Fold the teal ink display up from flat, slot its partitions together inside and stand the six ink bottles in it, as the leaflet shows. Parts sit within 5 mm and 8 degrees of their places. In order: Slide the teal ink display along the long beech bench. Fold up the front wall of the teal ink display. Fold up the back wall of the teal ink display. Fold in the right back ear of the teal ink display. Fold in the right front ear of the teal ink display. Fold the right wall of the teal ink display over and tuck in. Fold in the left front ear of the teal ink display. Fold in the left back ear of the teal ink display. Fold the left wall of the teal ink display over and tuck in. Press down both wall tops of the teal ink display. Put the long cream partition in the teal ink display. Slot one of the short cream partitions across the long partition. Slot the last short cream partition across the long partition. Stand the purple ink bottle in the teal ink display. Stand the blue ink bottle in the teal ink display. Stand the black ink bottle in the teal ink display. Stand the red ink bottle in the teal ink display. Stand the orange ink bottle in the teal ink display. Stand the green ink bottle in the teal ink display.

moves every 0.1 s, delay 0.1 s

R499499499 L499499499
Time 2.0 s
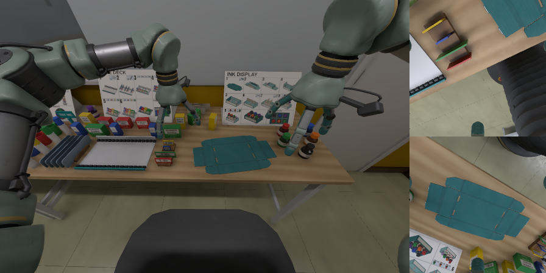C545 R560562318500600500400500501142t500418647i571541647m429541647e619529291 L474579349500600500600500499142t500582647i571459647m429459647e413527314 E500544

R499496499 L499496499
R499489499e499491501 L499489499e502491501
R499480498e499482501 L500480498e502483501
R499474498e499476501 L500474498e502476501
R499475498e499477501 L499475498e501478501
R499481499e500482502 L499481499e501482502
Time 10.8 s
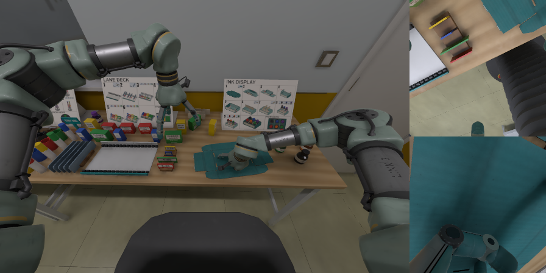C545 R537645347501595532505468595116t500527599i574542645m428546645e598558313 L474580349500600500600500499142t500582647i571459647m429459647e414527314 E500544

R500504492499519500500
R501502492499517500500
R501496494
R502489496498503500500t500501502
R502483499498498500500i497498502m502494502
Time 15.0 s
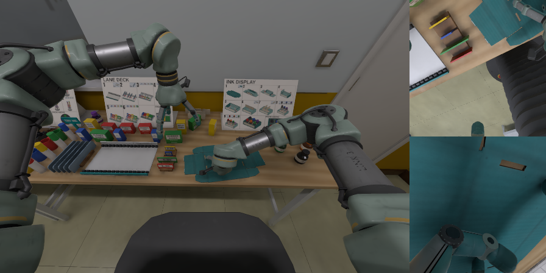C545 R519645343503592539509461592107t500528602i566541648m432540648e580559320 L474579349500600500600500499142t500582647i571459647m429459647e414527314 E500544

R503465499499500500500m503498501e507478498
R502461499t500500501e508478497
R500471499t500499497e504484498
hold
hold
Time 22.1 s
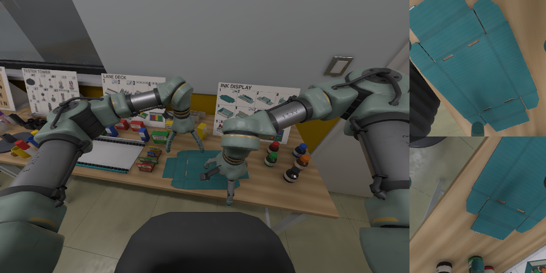C545 R520611311500599514501486599142t500418646i571541646m429541646e586536316 L480611353500600500502500600142t500582647i571459647m429459647e418556320 E500544

Lt500420502i453523510m545527510
Lt500407479i453522506m544526506
Li468515501m530518501
Lt500467482i485508499
Li491505498m509506499
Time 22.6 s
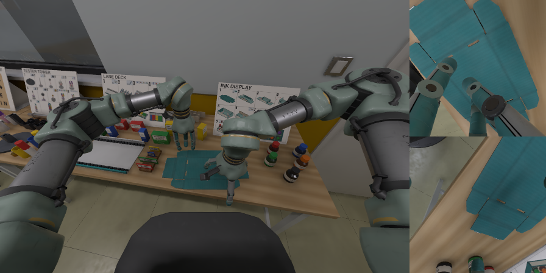C545 R520611311500599514501486599142t500418646i571541646m429541646e586536316 L480611353500600500502500600037t500479640i523482657m474486657e418556320 E500544

Lt500494495i493504499m507504499
Rt500501501i500500501m501500501 Li495503499
Rt500513506i492496504m507496504
Rt500546511i479490509m526485510
Rt500576503i459480510m544474510
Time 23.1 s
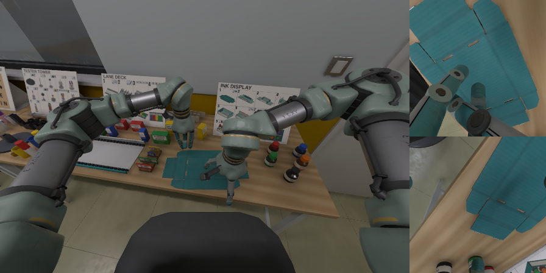C545 R520611311500599514501486599142t500421648i570540647m430540647e586536316 L480611353500600500502500600030t500467630i513487655m484492656e418556320 E500544

Rt500593482i452476506m544474506
Rt500571474i464482502
Rt500539479m515491499
Rt500508495i490495499m509494498
Rt500497503i492495496m508495496
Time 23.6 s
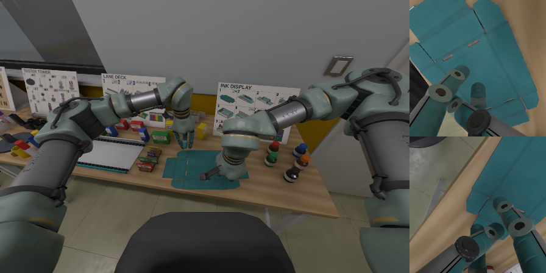C545 R520611311500599514501486599036t500528634i520516657m478512657e586536316 L480611353500600500502500600030t500466630i513488655m484492656e418556320 E500544

Rt500491506i492493485m509495485
Rt500479511i497494466m504498467
Rt500479509i506500459m499501459
Rt500482506i509504468m493505471
Rt500481508m497505483
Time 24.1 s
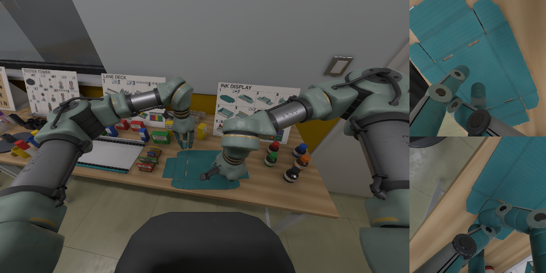C545 R520611311500599514501486599015t500520639i512505629m487504628e586536316 L480611353500600500502500600030t500466630i513488655m484492656e418556320 E500544

Rt500491503i503503496m498503492
Rt500496501i502501498m498502497
R497501499501500500500i501500498m499501497 L502500500
R484512498506500500500 L515508508498500500500
R469525497512500500500 L530517516496500500500
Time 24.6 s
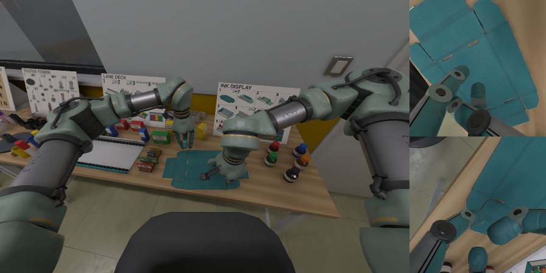C545 R519611311500599514501486599009t500501647i517510609m484509609e586536316 L480611353500600500502500600030t500466630i513488655m484492656e418557320 E500544

R458534497516500500500e436523520 L540523522494500500500
R458536497517500500500 L542525523494500500500
R468536497514500500500 L537528520495500500500
R480535497511500500500 L531532515497500500500
R492534497507500501500 L519536508
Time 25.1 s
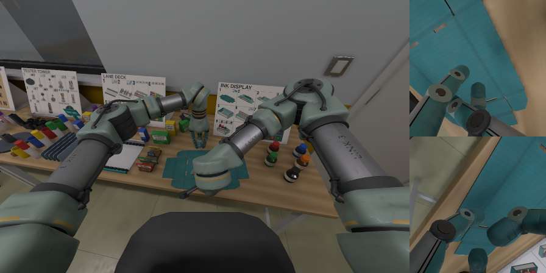C545 R504626311501594535501465594009t500500647i517509608m484509608e559545322 L497621362500600491502509600030t500466630i513488655m484492656e441561324 E500544

R497531498505500501500 L509539503500500500500
R500521498503500500500 L501532500
L500521499
L499513499
L499510498
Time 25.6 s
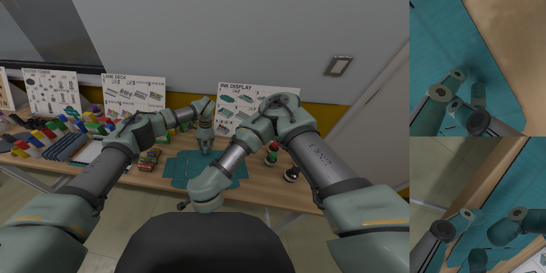C545 R501638311501591542501458591009t500500647i517509608m484509608e550553323 L501637364500599489501511599030t500466630i513488655m484492656e450570323 E500544

L500506498
Lm499500500
L499506499
hold
hold
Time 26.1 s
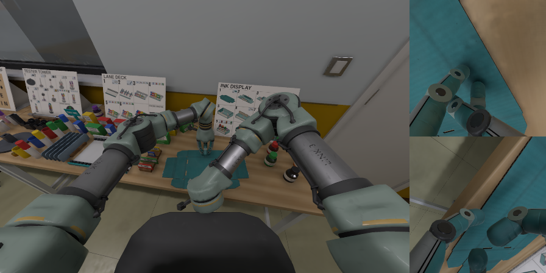C544 R501638311501591542501458591009t500500647i517509608m484509608e550553324 L502638365501599490502510599030t500466630i513488655m485492656e451571323 E500544

hold
Lm498501500
R500499500
R500499501
Lm498502500
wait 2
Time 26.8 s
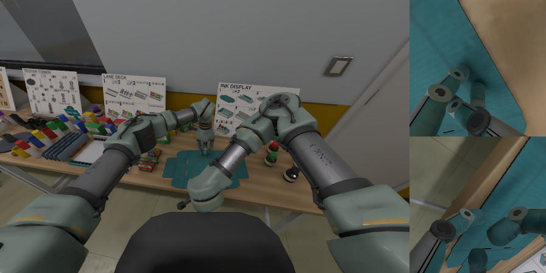C545 R501638312501591542501458591009t500500647i517509608m484509608e551553324 L502638365501599489502511599030t500466630i513487655m485491655e451571323 E500544

R500503500 L499509498
R500508500 L499512498m499503500
R500511500 L499513498i500501500
R500511501
R500507505
R500503508
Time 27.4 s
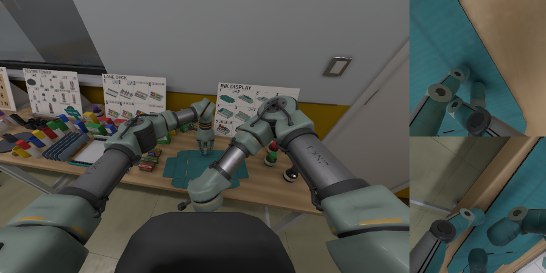C544 R501641313501591542501458591009t500500647i517509608m484509608e551556325 L502639366501599489502511599030t500466630i513488655m485491655e451572324 E500544

R500501510 Li499501500m498503500
R500500509t500497501
R500498508502500501500
R500496507504501501500 Lm498503500
R500492505505501500500t500499501
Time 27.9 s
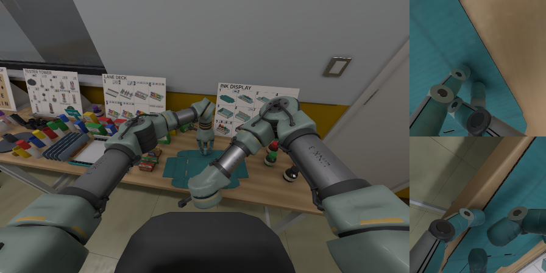C544 R501642315501591543501457590009t500499646i517509608m484509608e552556325 L502639366500599489502511599029t500466630i513488655m485492655e452572324 E500544

R500489504506500500500
R500486504t500503499e499491500
R500485504t500505498
R500484505t500507497 Lm498504500
R500483506
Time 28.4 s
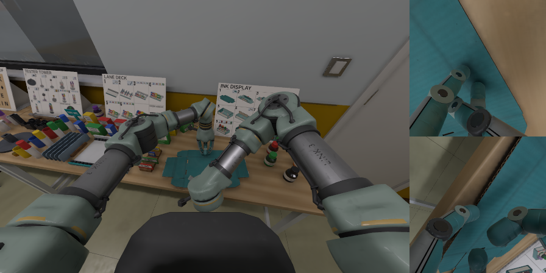C544 R501637316500588548501452588013t500493650i517509608m484509608e551553325 L502639366501599489502511599030t500466630i512488655m485492655e452572324 E500544

R500480508499500500500t500509496
R500476511497500500500t500510495 Li500499500
R501474514496500500500t500511494
R501473516496501500500t500512494 Li500499500
R501474518495501500500t500513493
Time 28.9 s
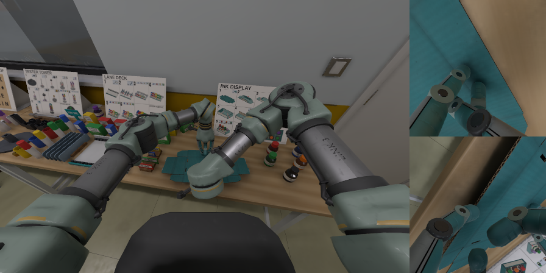C544 R501628319500590544501456590014t500493650i517509608m484509608e555545325 L502639366501599489502511599029t500466630i512488655m485492655e452572324 E500544

R500475520495500500500t500514492
R500476521494500501500t500515492
R500478521495500501500t500514492 Li500498500m498502500
R500485512t500499501 Li500498500
R500491504499500500500t500493504
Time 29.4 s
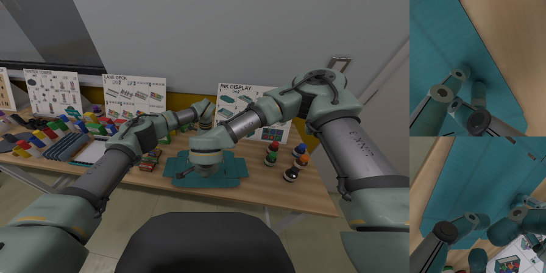C544 R501617326500593536502464593015t500508642i517509608m484509608e564538323 L502639366501599489502511599030t500466630i513488655m485492655e452572324 E500544

Rt500492505
R500499499 Lm497504500
hold
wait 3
R501501501
hold
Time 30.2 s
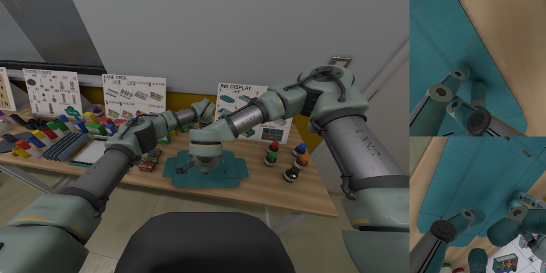C544 R501615327500594535502465594009t500501647i517509608m484509608e565536322 L502639366501599489502511599030t500466630i513488655m485492655e451572324 E500544

hold
R500499500 Li500498501
hold
hold
R500506491 Li502497501
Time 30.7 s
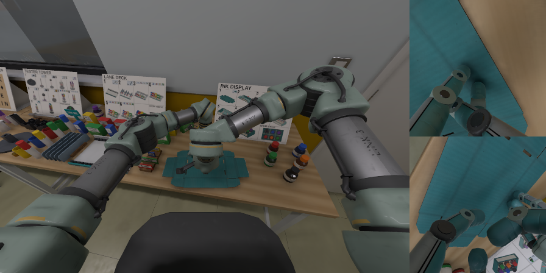C544 R501615327500594535502465594009t500501647i517509608m484509608e565537322 L502639366501599489502511599029t500466630i512488656m485492655e451572324 E500544

R499513482501500500500 Li501497500
R499519476502500500500e487516504 Li502496501m496504501
R500520476503500500500e486517504 Li500497500
R500522481503500500500 Li503498501m494503501
R500525486503500499500
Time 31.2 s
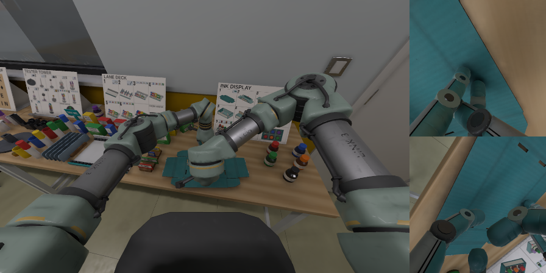C544 R501622318500593537502463593009t500501647i517509608m484509608e561541323 L502639366502599489502511599027t500466630i510487655m487493655e451572324 E500544

R499527489
R500528490502500500500 Li505498500m494502501
R500527490503500500500 Lm493502501
R500526491 Li506499500
R500517493502500500500
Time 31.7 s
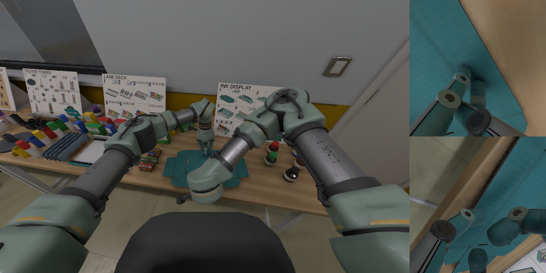C544 R501635313501591541501459591009t500501647i517509608m484509608e553550324 L502639366502599489502511599027t500466630i510487655m487493655e451572324 E500544

Li507498500
Li507498500m492502501
Li508498500
Lm491501501
R500500500 Li509498500
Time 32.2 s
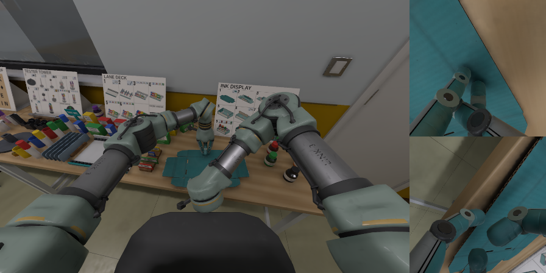C544 R501638312501591543502457590009t500501647i517509608m484509608e551553324 L502639366501599489502511599028t500466630i510487655m485493656e451572324 E500544

R500504501 L499513498i509499499m492501500
R501508502 L499514498i512497501
R501511502 Li513496502m490500501
R501510503500499500500 Li505500502m489500501
R500507505 Lm488500500
